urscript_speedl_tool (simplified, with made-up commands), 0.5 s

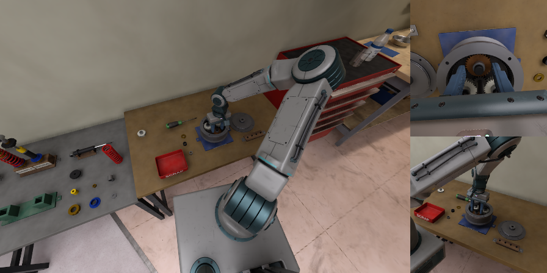R 66 690 527, -1 100 -1, -92 -1 -39, 44. Base. Head -12 55. Camera 796, 0 82 57, 100 0 0

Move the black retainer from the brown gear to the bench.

speedl(in_tool([0.000, 0.000, 0.001, 0.00, 0.00, 0.00]), a=5)
rq_move(255)
set_base([0.000, 0.000, 0.000])
set_head([0.00, 0.00])
